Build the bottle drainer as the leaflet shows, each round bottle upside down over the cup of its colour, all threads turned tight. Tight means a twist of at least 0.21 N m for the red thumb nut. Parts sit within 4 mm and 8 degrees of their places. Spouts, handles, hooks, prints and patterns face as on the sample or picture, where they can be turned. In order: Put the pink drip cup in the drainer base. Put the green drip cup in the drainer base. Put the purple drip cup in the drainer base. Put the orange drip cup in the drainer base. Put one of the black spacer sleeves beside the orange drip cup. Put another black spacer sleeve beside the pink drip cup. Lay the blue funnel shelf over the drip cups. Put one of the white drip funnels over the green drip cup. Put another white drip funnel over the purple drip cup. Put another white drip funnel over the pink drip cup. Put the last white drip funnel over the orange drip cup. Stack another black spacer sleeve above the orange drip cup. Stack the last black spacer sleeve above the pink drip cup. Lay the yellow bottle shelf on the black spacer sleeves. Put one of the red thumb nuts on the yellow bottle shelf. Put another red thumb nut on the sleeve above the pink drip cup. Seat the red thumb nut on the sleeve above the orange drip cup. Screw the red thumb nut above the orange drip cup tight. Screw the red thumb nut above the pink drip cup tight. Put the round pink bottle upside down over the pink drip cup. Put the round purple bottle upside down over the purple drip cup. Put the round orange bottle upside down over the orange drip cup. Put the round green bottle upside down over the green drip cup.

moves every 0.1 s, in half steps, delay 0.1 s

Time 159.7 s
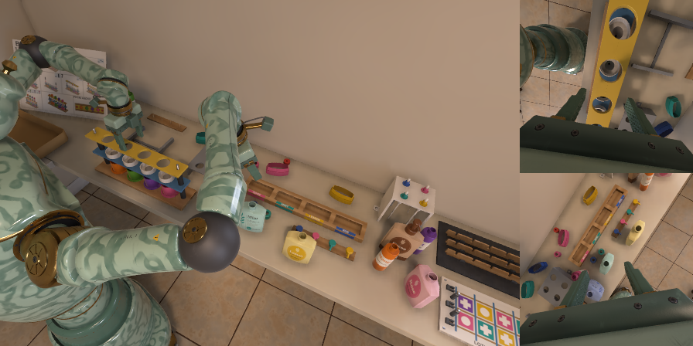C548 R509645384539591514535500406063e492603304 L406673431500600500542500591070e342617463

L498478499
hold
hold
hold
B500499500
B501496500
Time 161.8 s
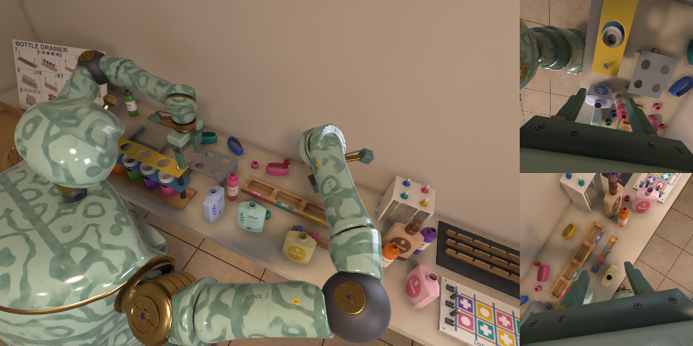C548 R565645361539591514534500406063e544603282 L462669409500600500543500590070e394614441

B520435499
B521433499
B522432500
B522431499
B522430499
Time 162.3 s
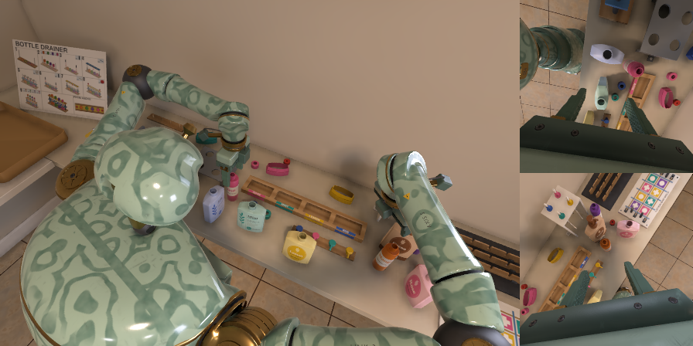C548 R600645346539591514534500406063e579603267 L498669394499600500543500590070e429614427

B522430499
B522430499
B523430499
B523430499
B522431500
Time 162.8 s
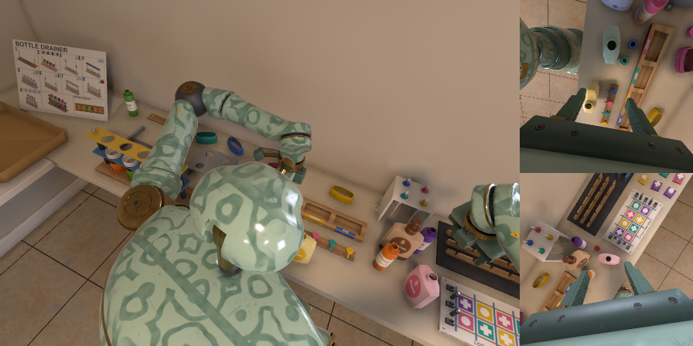C548 R638645329539591514534500406063e616603251 L535669378500600500543500590070e467614411

B521432500
B521434499
B520436499
L499500502 B520439499
B519441499
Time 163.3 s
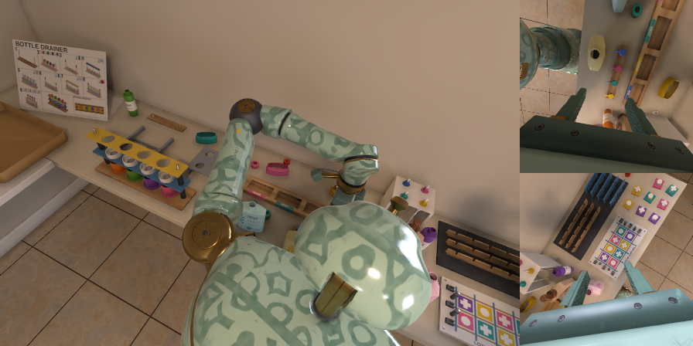C548 R673645314539591514534500406063e652603236 L571669363499600500544500590070e503614396

B518443499
B517446500
B516450500
B515453499
B514456499
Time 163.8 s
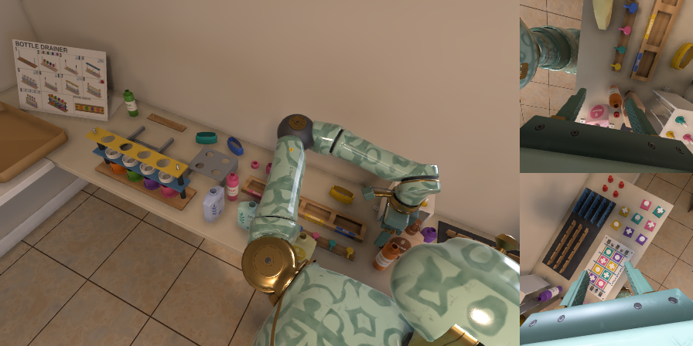C548 R702645302539591513533500406063e681603223 L600669351499600500544500590070e533614384

B512461500
B511465500
B510469499
B509474499
B507479500
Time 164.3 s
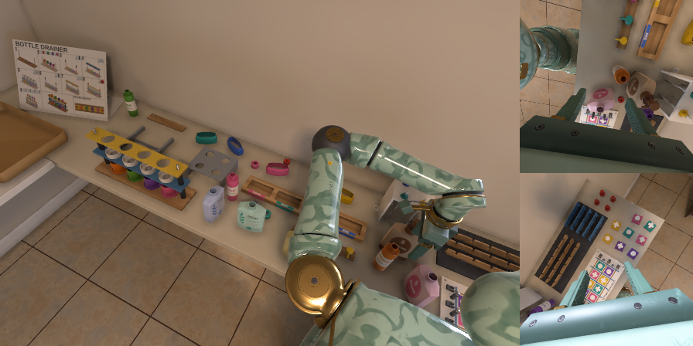C548 R721645293539591513533500406063e701603214 L619669343499600500544500590070e553614376

B505483500
B504488500
B502493500
hold
hold
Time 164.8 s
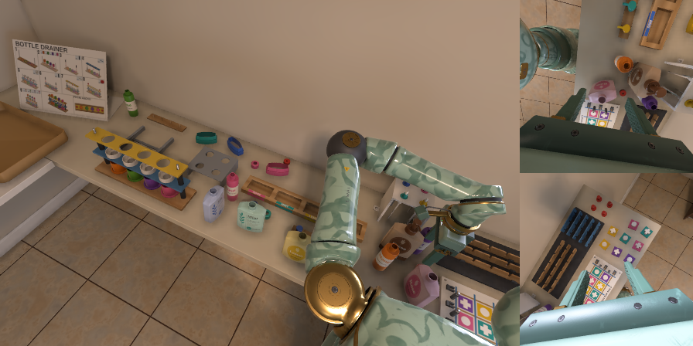C548 R728646291539591513533500406063e709603211 L626669340499600500544500590070e561614372

L500500500500500500473
L510504503502500504500
L524508507504500508500
L547516516508500516500
L567524523511500523500
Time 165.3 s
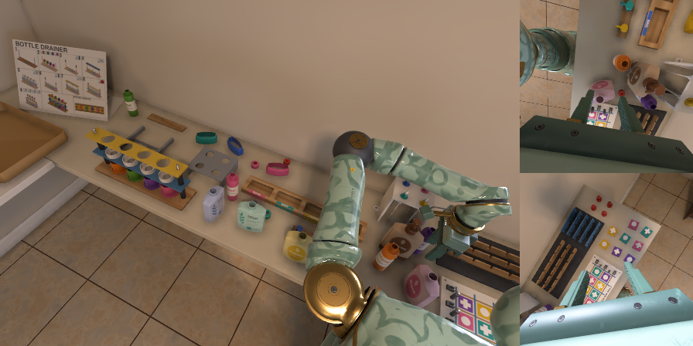C548 R728645291539591513533500406063e709603211 L630671342495600502544500590043e565613371

L585532529515500528500
L596542531518500530500
L588558528516500529500
L574576523514500522500
L550596516510500514500
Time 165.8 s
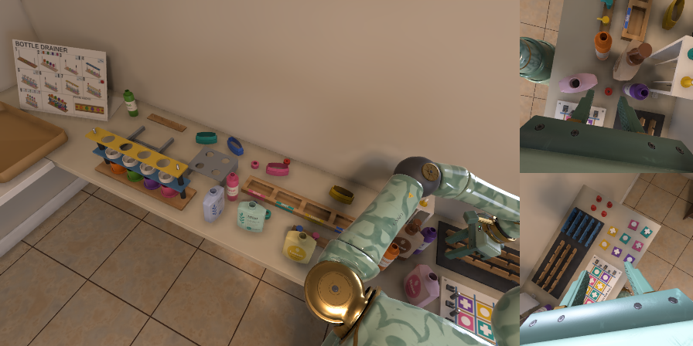C548 R728645290539591513533500406063e709603211 L653683349468594513543502590043e597615355

L527610510507500507500
L511606505
L502592501
L500566500
L500540500
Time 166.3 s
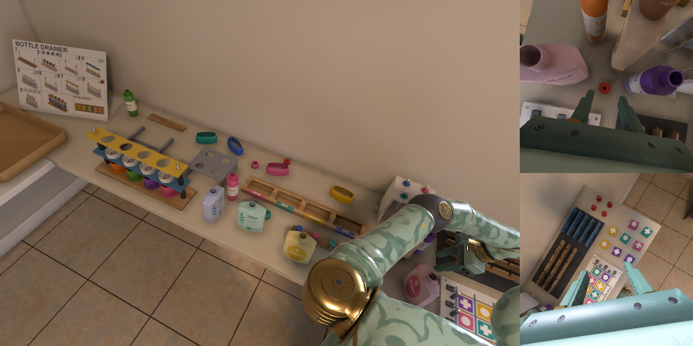C548 R728645291539591513533500406063e709603211 L658709351463591517543501590043e610634345

L500518500
hold
L498500499
hold
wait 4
L490506503502500504500
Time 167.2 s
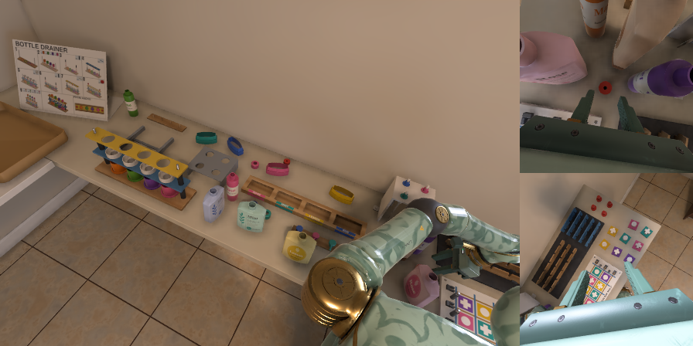C548 R728645291539591513533500406063e709603211 L659713352464592517543500590043e611638345

L482516504504500508500
L479532505505500511500
L481546506503500510500
L489542502
L494530501502500501500
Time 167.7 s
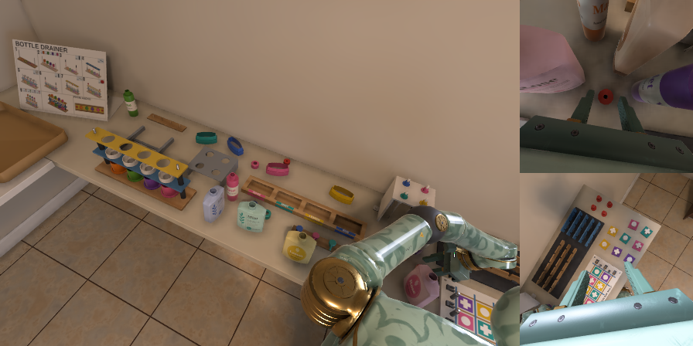C548 R728645291539591513533500406063e709603211 L654721353457588519543501590043e612643343

L498514499
hold
hold
L500500500500500500482
hold
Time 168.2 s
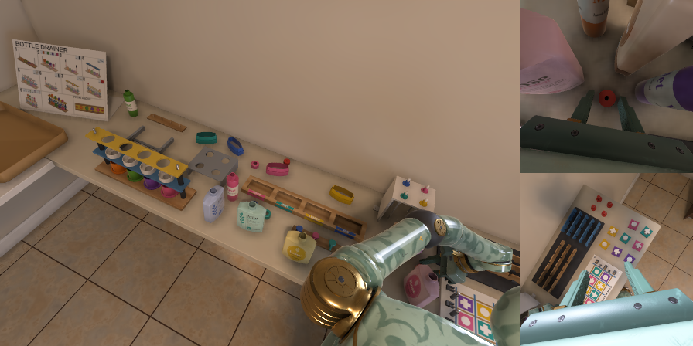C548 R728645291539591513533500406063e709603211 L654724353457588520543501590039e612646342

hold
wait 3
L498486499
L498468499
L500438500
L500414500
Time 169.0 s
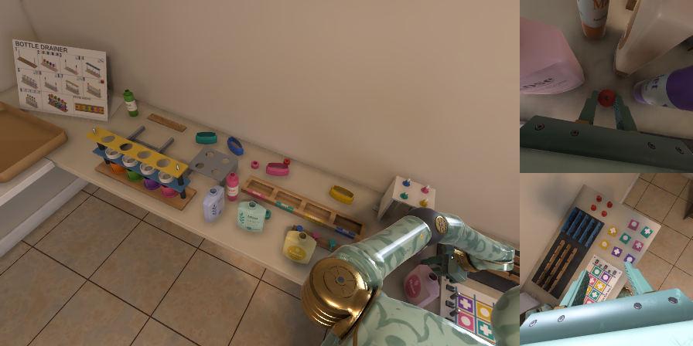C548 R728645291539591513533500406063e709603211 L654721353457588520543501590029e612643343

L498392499
L498380499
L498376499
L498378499
L500388500
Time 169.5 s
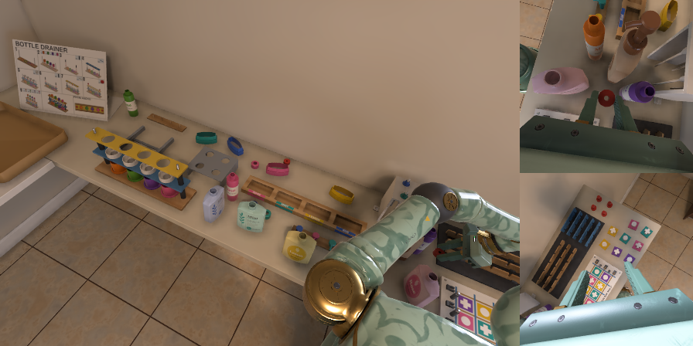C548 R728645291539591513533500406063e709603211 L654692353457588520543500590029e609623346

L500404500
L498430499
L498456499
L500480500
hold
